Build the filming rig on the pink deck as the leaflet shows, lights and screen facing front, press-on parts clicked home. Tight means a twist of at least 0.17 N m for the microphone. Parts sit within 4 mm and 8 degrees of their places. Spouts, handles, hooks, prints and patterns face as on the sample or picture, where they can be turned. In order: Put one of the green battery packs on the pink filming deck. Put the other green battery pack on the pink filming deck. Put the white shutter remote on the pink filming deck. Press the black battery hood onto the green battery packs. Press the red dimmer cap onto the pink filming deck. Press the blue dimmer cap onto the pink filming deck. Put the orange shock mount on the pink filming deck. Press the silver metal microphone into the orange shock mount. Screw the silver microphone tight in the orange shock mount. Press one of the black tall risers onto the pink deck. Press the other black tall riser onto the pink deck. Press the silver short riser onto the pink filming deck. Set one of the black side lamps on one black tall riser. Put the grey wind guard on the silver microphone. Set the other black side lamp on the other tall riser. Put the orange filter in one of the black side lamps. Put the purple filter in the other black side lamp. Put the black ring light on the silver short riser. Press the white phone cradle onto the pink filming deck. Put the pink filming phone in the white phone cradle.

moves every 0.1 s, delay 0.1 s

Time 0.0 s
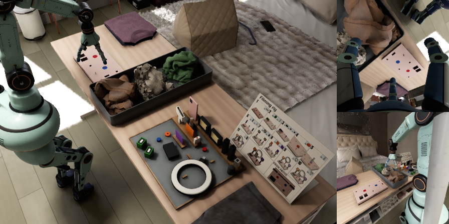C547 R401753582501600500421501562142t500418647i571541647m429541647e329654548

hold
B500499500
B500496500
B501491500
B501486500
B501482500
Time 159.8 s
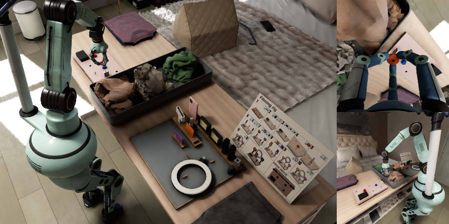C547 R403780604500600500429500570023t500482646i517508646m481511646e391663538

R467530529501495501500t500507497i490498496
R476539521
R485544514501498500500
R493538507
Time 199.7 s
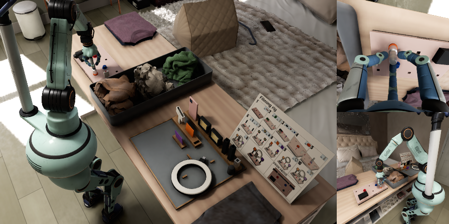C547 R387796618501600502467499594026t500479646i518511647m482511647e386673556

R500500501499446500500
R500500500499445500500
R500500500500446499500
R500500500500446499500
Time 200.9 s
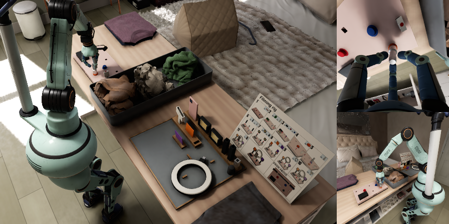C547 R387796618501600502464502407026t500479646i518511647m482511647e386673556

R500500500500488500500
hold
hold
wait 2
R500501500
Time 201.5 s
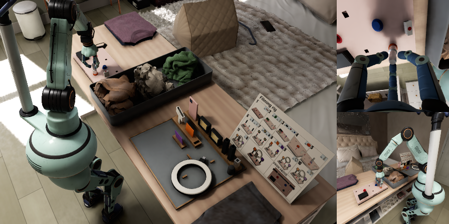C547 R387796618501600502482502402026t500479646i518511647m482511647e386673556

hold
R500501500
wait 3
R500500500500501500500t500504500i496497500m505497500
R500500500500503500500
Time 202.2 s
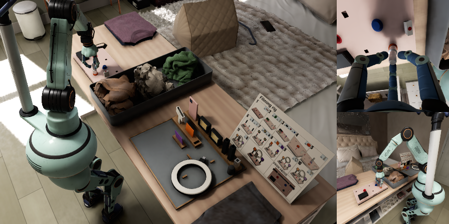C547 R387797618501600502482502402026t500479646i518511647m482511647e386673556

R500500500500505500500t500504500i496497500m505497499
R500500500500509500500t500504500i495497500m505497499
R500500500500517500500t500504500i495498500
R500500500500526500500t500501500i499500500m501499500
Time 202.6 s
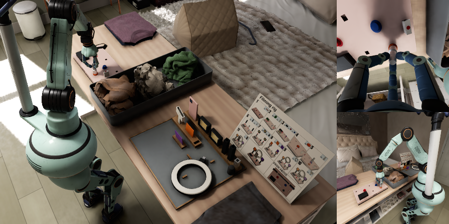C547 R387797618501600502474502403016t500484646i514508647m487508647e386673556

R500500500500537501500t500511494i485492491m515491491
R500501500500547501500t500521488i473485480m526484480
R500500500500552500500t500519489i475487482m524485482
R500499500500553500500t500522487i472485479m527483479
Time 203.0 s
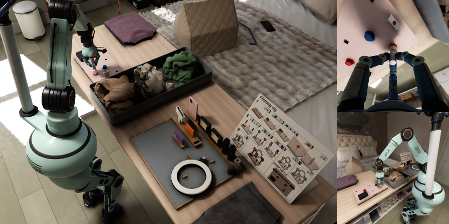C547 R387797618501600502429502429012t500486646i512506646m489507646e386673556

R500499500501552501500t500525483i468483473m531481473
R500499500501553501500t500527482i466482470m533480470
R500499499500553501500
R500499499500552501500t500527482m533479469
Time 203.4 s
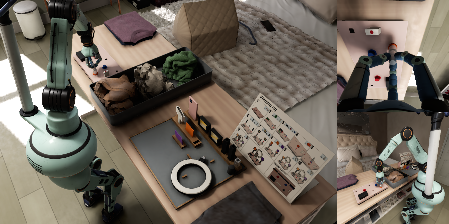C547 R387797619501600502400501501011t500486645i512506646m489507646e386673556

R500499499500553500500
R500499499500553500500i466481470
R500499500501552501500
R500499499501553501500
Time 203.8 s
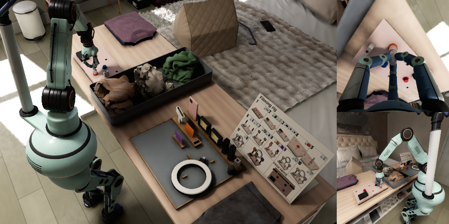C547 R387797619502600501430500571011t500487645i512506646m489507646e386673556

R500499499500553501500
R500499500500553501500
R500499499501552501500
R500499499501553500500
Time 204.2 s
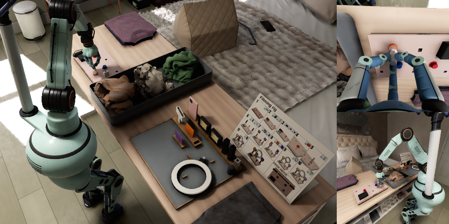C547 R387797619501600501501499600010t500487645i512506646m489507646e386673556

R500499500500552500500
R500499500500552501500
R500499499501552501500
R500498499501552501500
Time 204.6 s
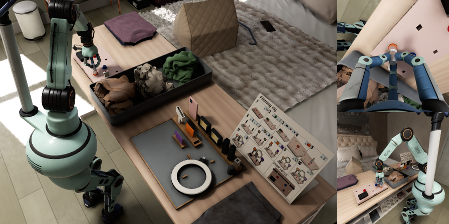C547 R387797619501600501572498570010t500487645i512506646m489507646e386673556

R500498500500552501500
R500498500500553501500
R500498500501553500500
R500498500501552500500
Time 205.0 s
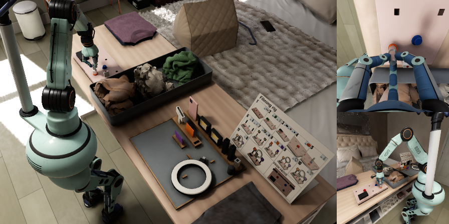C547 R387797619501600501600499499010t500487645i512506646m489507646e386673556

R500498500501552500500i465482469m532478469
R500498500501552501500
R500498500501552501500
R500498500500549501500
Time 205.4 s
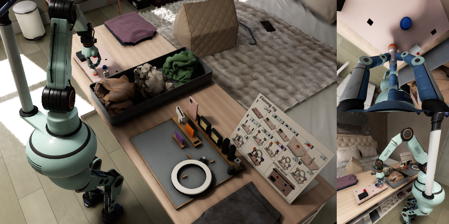C547 R387797619501600502570500429010t500487645i512506646m489507646e386673556

R500498500500531500500
hold
Rt500524484i468483472m531479472
R500498500500500500500t500519489i473487480m525482480
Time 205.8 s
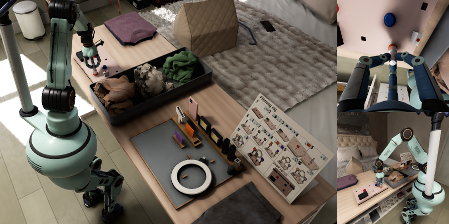C547 R387797619501600501530501405010t500487645i512506646m489507646e386673556

Rt500514493i480490487m519486487
R500498500500499500500t500505497i492496496m507495496
R500499500500497500500t500499500i501500500m500501500
R500499500500495500500t500497500i502501500m498502500
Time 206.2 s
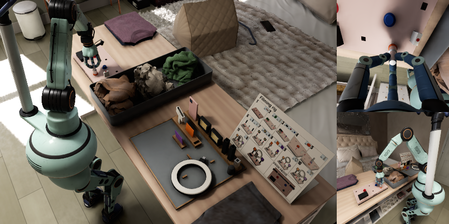C547 R387797618501600501530501405012t500486646i512507646m488507646e386673556

R500499500500489500500t500496500i503502500m497502500
R500500500500472500500m498501499
R500500499500455499500t500499499
R500500499500448499500t500499500i503501500m497501500
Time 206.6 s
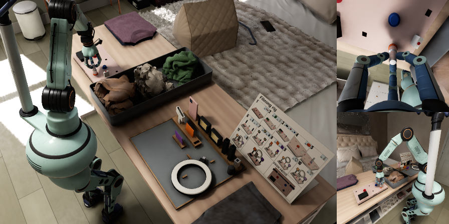C547 R387797619501600501551501414019t500482646i515509646m485509646e386673556

R500500500500446499500i503501500
R500500500499446499500t500498501i502501500
R500500500499446500500
R500500500499445500500m499501500
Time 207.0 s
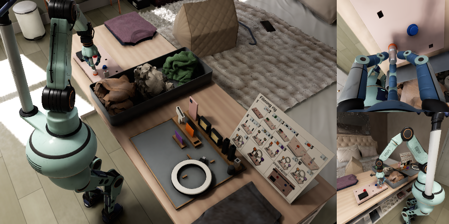C547 R387797618502600502597499476023t500481646i518510646m483510646e386673556

R500500500500445499500
R500500500500445499500
R500500500499445500500
R500500500499446500500
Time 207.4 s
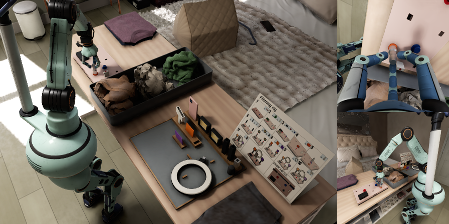C547 R387797618502600502584498554025t500480646i518510646m482511646e386673556

R500500500500446499500
R500500500500445499500
R500500500499446499500
R500500500499445499500
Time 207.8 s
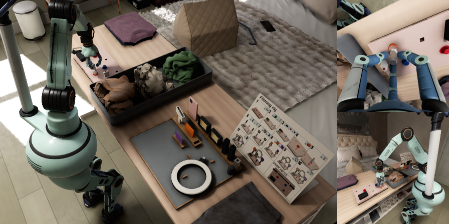C547 R387797618501600502518498598025t500480646i518510646m482511646e386673556

R500500500500446500500
R500500500500445500500
R500500500499446499500
R500500500499445499500
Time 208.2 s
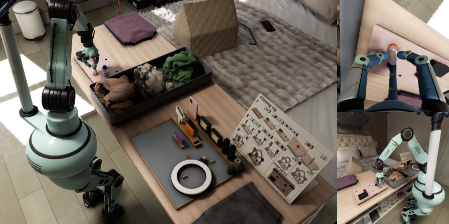C547 R387797618501600502441499581025t500480646i518510646m482511646e386673556

R500500500500445499500
R500500500500445499500
R500500500500446499500
R500500500499446499500
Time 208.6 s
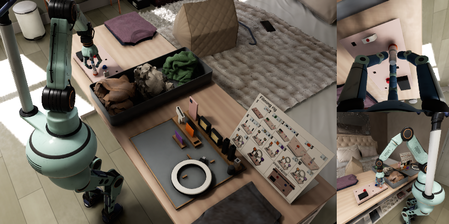C547 R387797618501600502401501512025t500480646i518510646m482511646e386673556

R500500500499445499500
R500500500500445500500
R500500500500446500500
R500500500500446499500
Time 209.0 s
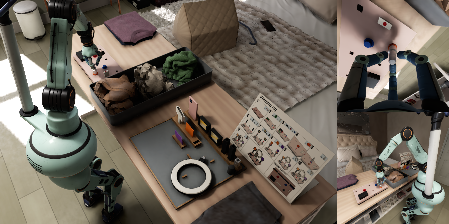C547 R387797618501600502423502436025t500480646i518510646m482511646e386673556

R500500500500449499500
R500500500500468499500
R500500500500489500500
hold
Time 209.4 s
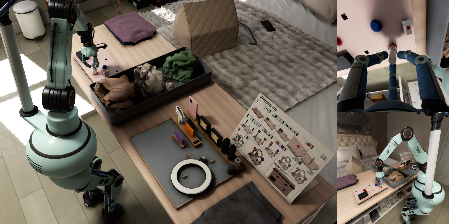C547 R387797618501600502480502402025t500480646i518510646m482511646e386673556

hold
R500500500500501500500t500504500i496498500m503498500
R500500500500503500500
R500500500500506500500t500504500i496498500m504498500
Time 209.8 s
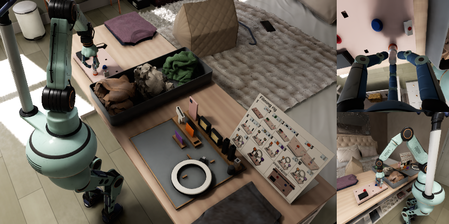C547 R387797618501600502482502402024t500480646i517510646m482511646e386673556

R500500500500509500500t500504500i496498500m504498500
R500500500500516500500t500502500i496498500m504498500
R500500500500526500500t500499500i499500500m504497500
R500500500500538500500t500506497i492495495m507495496
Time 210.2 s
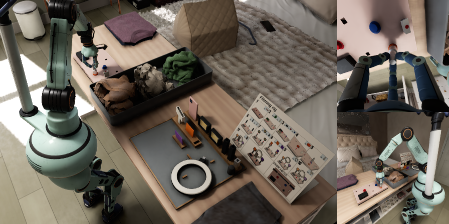C547 R387797618501600502467502406016t500484647i514508647m487508647e386673556

R500500500500547501500t500518490i478488485m520487486
R500500501500551501500t500528482i467482472m531480472
R501499500500553501500t500530480i466482470m532479470
R500499500501553500500t500528481
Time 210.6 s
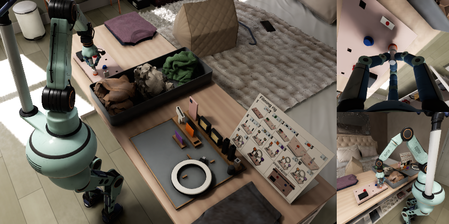C547 R386797618501600501412501453011t500486645i512506645m490508645e386673556

R500499500501553500500m531478471
R500499500501553501500t500527482
R500499500500552501500
R500498500500553501500
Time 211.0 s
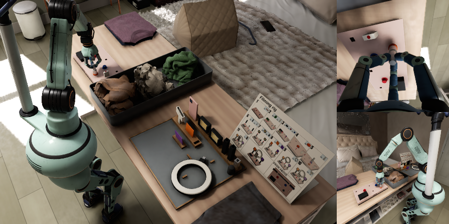C547 R387797619501600502402501520010t500486645i511506645m490509645e386673556

R500498500500552501500
R500499499501552501500
R500498499501553500500
R500498499500553500500m530477471
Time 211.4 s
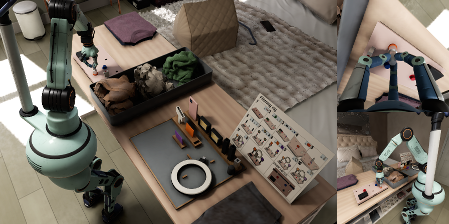C547 R387797619501600502445499584010t500486645i511506645m490509645e386673556

R500498499500552501500
R500498499501552501500
R500498499501553501500
R500498499501552501500
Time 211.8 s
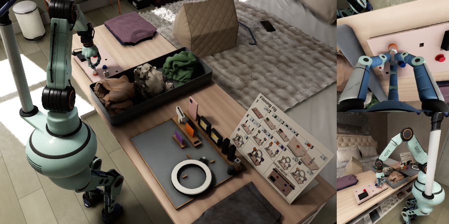C547 R387797619501600502521498598011t500486645i511506645m490509645e386673556

R500498499500552501500m530476470
R500498499500552500500
R500498499500553500500
R500498499501553501500
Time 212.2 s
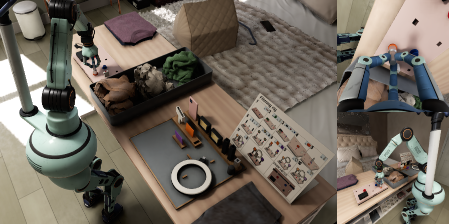C547 R387797619501600501584498555010t500486645i512506645m490508645e386673556

R500498499501553501500i465483471m528475471
R499498500501552500500
R500500500500493500500i462487470m524473472
Ri462489470m523470472
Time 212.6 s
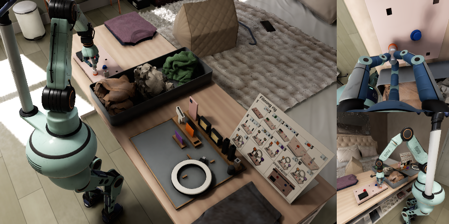C547 R387797618501600502598499480011t500487645i514501645m494511644e386673556

hold
hold
Rt501528482i464488471m526471470
R500500498500501500500
R500500498500506500500
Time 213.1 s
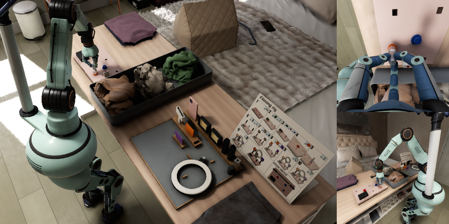C547 R387797619501600502600499505010t500486645i512504645m491510645e386673556

R500500498500512500500t501528482i464489471m526470470
R500500498499510500500
Rt501528482m525469470
hold
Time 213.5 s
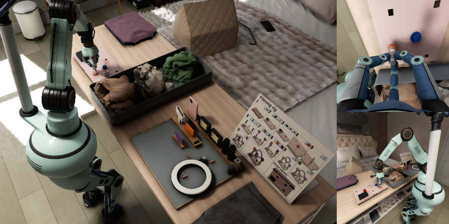C547 R387797619501600502600499493010t500486645i512503645m492510645e386673556

Rt501528481i463491471m524468469
hold
R500500498500502500500
R500500498500503500500t501528481i463492472m524467470
Rt501528481
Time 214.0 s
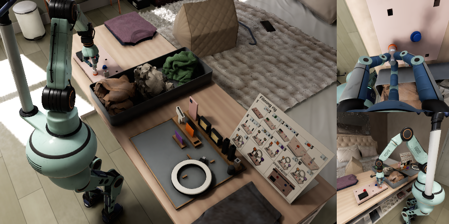C547 R387797619501600502600500492010t500486645i512503645m491510645e386673556

Rt501528481i462493472m523466469
Rt502528481
Rt502528481i462494472
Rt501523486i467493478m525472473
Rt500509496i487496494m510490493
Rt500499500i501500500m499500500
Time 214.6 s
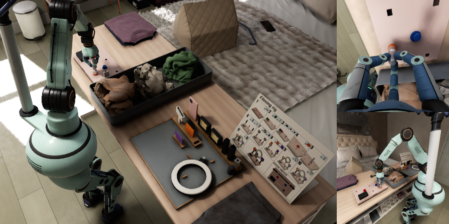C547 R387797619501600502600500491010t500486645i512503645m491510645e386673556

Rt500497500i502502500m497501500
Rt500496500i503503500m495501500
Rt500494500i504506500m492501501
Rt500494500i504508500m492500501
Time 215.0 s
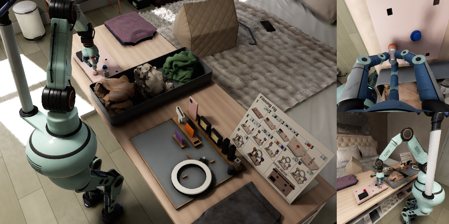C547 R387797618501600502600500491017t500483646i516504646m489511645e386673556

Rt500497500
R500499500t500499501i501503501
R500492500
R500483501
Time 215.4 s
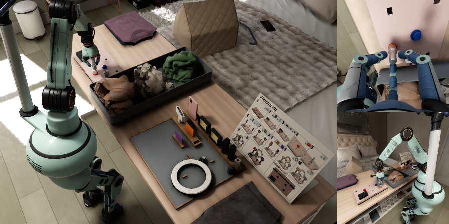C547 R387797618501600501600499491028t500478646i519511646m482511646e386673556

R500472501
R500464500
R500469500499500500500
R500480500498500501500
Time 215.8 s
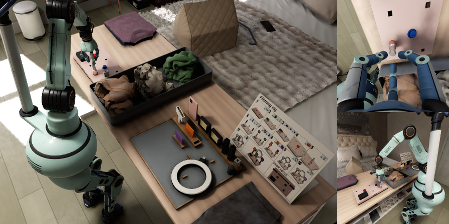C547 R387786618501600502600499491028t500478647i519511647m481511646e386669550

R500491501
R500497501499500500500
hold
hold
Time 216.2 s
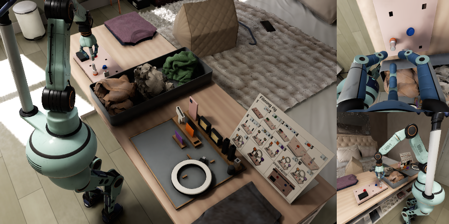C547 R387780618500600500600500491028t500478647i519511647m481511646e386667548

hold
R500498500
R501490501e500490501
R502481502e499479502
R502477503e499473503
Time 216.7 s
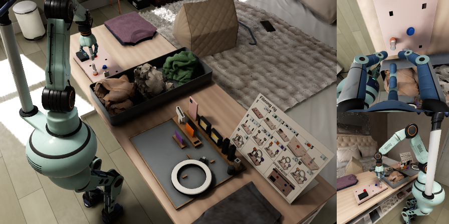C547 R387779618500600499600500491028t500478647i519511647m481511646e386666548

R501483501500500500500e499475504
R499489498e499481504
R497497496
R498502498499500500500
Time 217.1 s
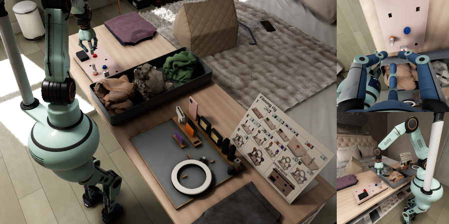C547 R387770619501600500600499491028t500478647i519511647m481511646e385655550

hold
hold
hold
hold
